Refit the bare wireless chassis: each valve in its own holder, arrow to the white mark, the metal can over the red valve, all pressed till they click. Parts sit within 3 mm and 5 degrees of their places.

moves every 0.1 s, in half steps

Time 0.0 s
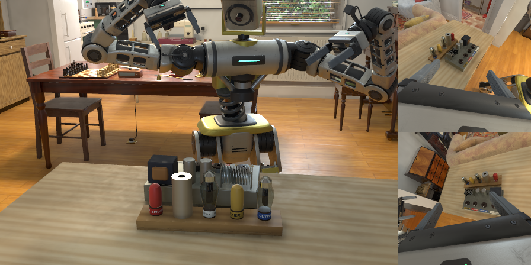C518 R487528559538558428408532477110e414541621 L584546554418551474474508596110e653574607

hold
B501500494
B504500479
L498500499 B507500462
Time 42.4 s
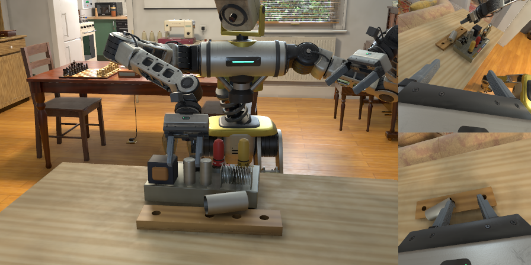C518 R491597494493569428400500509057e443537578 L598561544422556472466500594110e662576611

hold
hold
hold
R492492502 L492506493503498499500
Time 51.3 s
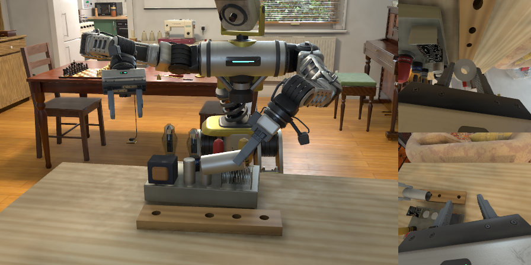C518 R456571512513567427402500482057e414539615 L523594493437577490477469408046e591566561

L497468514478526485500
L493468517479524488500
L495472518477524487500
L495472518477526487500
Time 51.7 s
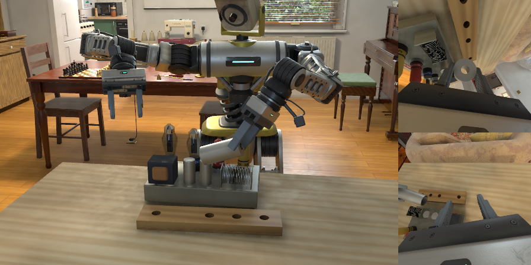C518 R456571511513567427402500482057e414539615 L522587496443582488456458421046e592564560

L495472520479526488500
L494472522479524488500
L494474522477524487500
L494474522477524487500
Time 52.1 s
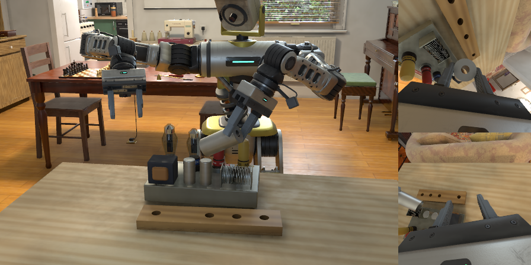C518 R456571511513567427402500482057e414539615 L521581501449585484438451439046e594561560

L493474524477524487500
L493476524478526485500
L495478525478526485500
L495476525479524488500
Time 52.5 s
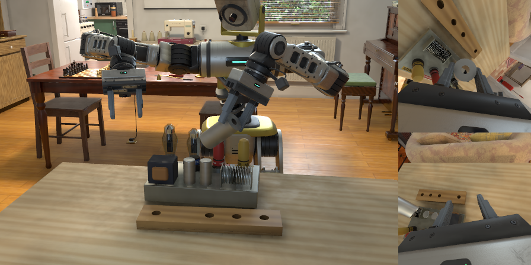C518 R456571511513567427402500482057e414539615 L520577506454586479424450458046e595558560

L494476527479524488500
L494478527477526487500
L494478527477526487500
L494478527477524487500
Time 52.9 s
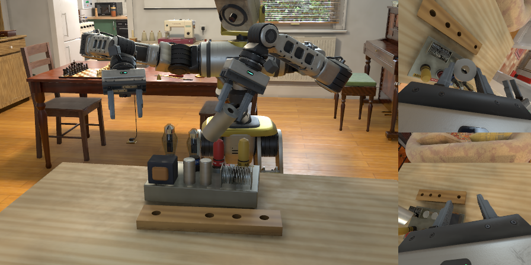C518 R456571512513567427402500482057e414539615 L518572512458587473414453483046e597556560

L494480527478524485500
L494480527478524485500
L493480528479526488500
L493480528479526488500
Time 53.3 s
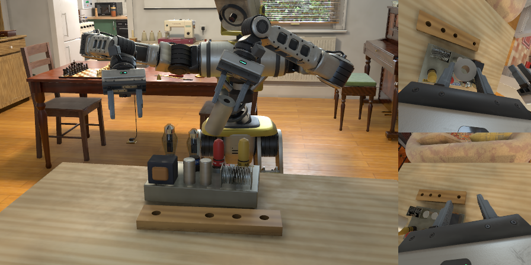C518 R456571512513567427402500482057e414539615 L517567518461586466408461507046e598553560

L495480529477524487500
L494484531477524487500
L494486531478524485500
L494486531478526485500
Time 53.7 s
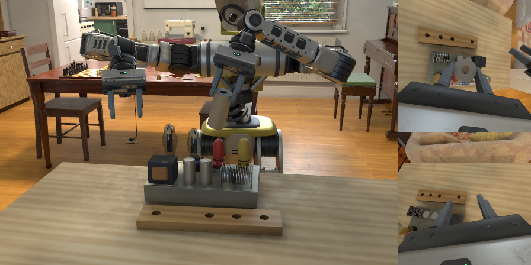C518 R456571511513567427402500482057e414539615 L515563525463583457409477533046e600549560

L493488533479526488500
L493494533479524488500
L494500531477524487500
L495512529479522488500
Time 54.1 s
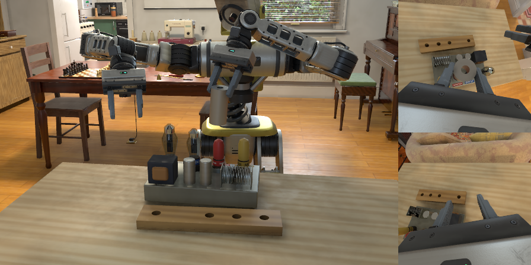C518 R456571512513567427402500482057e414539615 L514562532462579451414491551046e601547560

L495524525484520491500
L496530516492512493500
L499528506496504495500
L499516502
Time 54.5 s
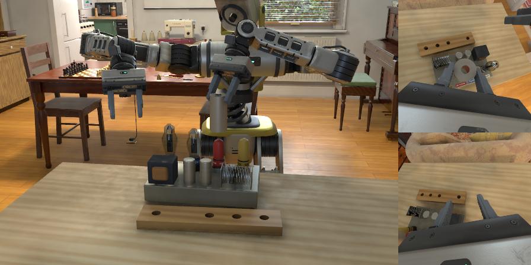C518 R456571512513567427402500482057e414539615 L513568535462577448420500559046e602550560

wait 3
L500500500
hold
hold
L500512500
L500528500
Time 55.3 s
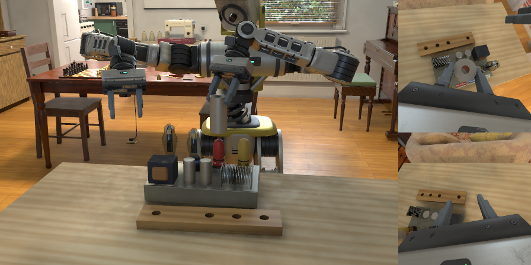C518 R456571512513567427402500482057e414539615 L513569535462577448419500559046e602551560

L502552501
L502570501497502501500
L500578500
L500574500500500500500
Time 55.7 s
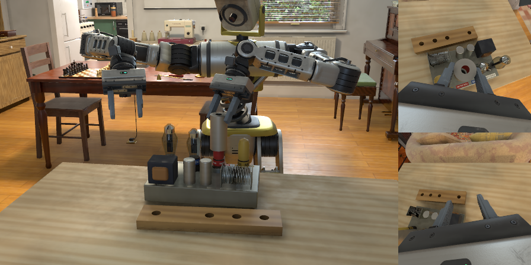C518 R456571512513567427402500482057e414539615 L513584536461576448420501560046e605559561

L500556500
L500534500
L500516500
hold
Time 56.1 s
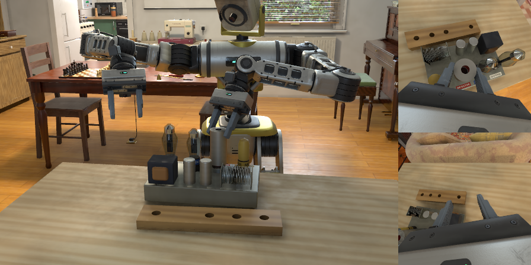C518 R456571512513567427402500482057e414539615 L513592536462576448420500560046e605564561

hold
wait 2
L502506501
L502516501
L502522501
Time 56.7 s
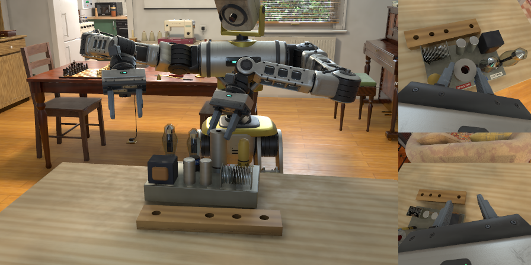C518 R456571512513567427402500482057e414539615 L513594536462576448420500560046e606565561

L500524500
L500528500
L500530500
L502532501
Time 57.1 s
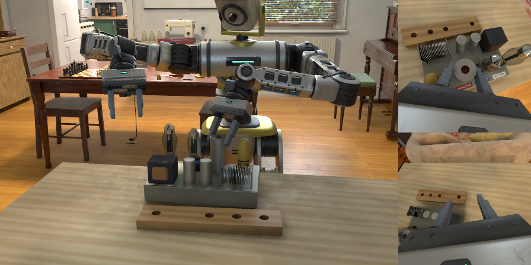C518 R456570512513567427402500482057e414539615 L513598536461575447420501560046e606567562

L500540500
L500540500
L502538501
L502528501
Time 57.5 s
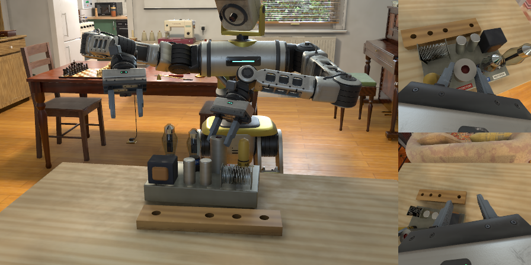C518 R456571512513567427402500482057e414539615 L513598536460574446420501560046e607568562

L500516500
L500504500
L500494500
L500492500
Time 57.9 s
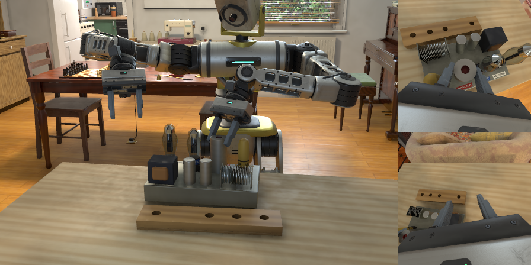C518 R456571511513567427402500482057e414539615 L513598536461576448420500560046e606568562

hold
L500492500501498498500
R500500500
hold
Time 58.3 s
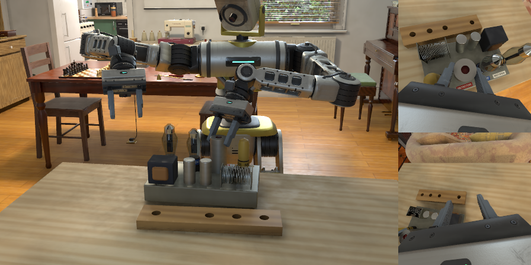C518 R456571511513567427402500482057e414539615 L513598536461577449420500561046e606567562

L500492500498498499511
hold
hold
hold
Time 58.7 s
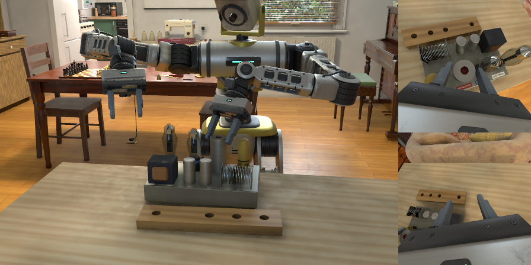C518 R456571511513567427402500482057e414539615 L513597536461576448420501560057e606566562

L503502502
L506494506
L509484512
L517468523
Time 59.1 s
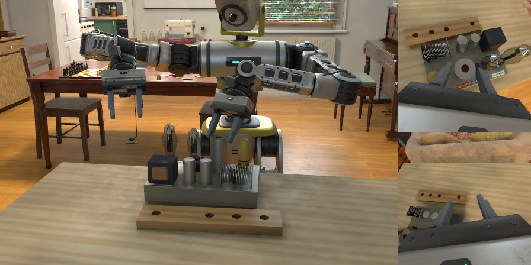C518 R456571511513567427402500482057e414539615 L514596536462576448420501560057e606566562

L523452532
L526436535
L526426535
L523428532
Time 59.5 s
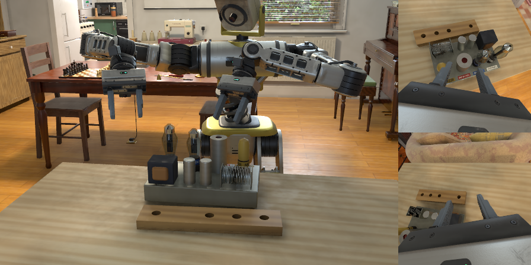C518 R456571511513567427402500482057e414539615 L520581544462576448420501560057e609559561

L518436524
L512454516
L507474508
L502490504
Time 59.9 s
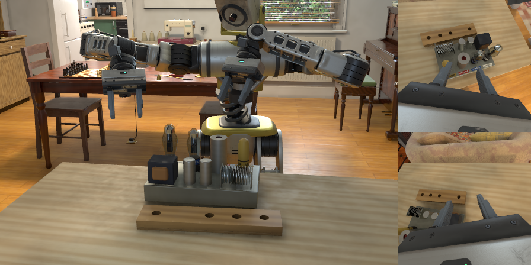C518 R456571511513567427402500482057e414539615 L523571548462576448420501560057e610553561

hold
L500500500
hold
hold
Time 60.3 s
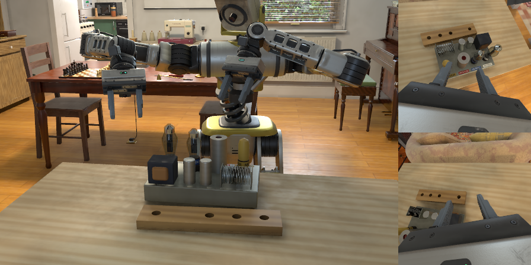C518 R456571511513567427402500482057e414539615 L523570549462576448420501560057e610552561

L500500500
hold
hold
hold
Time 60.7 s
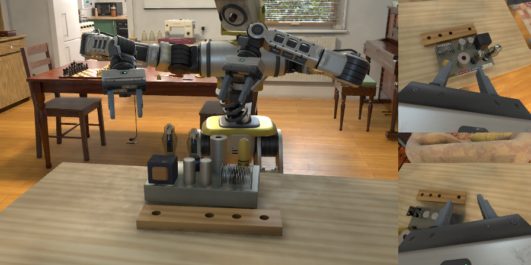C518 R456571511513567427402500482057e414539615 L523570549462576448420501560057e610552561

done
